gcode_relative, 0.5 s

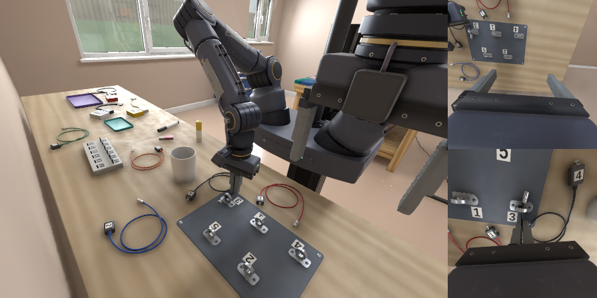R 402 -6 28, 0 0 -100, 23 -97 0, 2. L 514 249 292, 0 0 -100, 0 100 0, 110. Base. Camera 751 281 426, -61 -60 -51, -72 69 5

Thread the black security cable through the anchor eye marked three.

T1 G91 G1 X20.2 Y5.8 Z-1.2 A0.2 B-0.1 C-11.1 S0.0
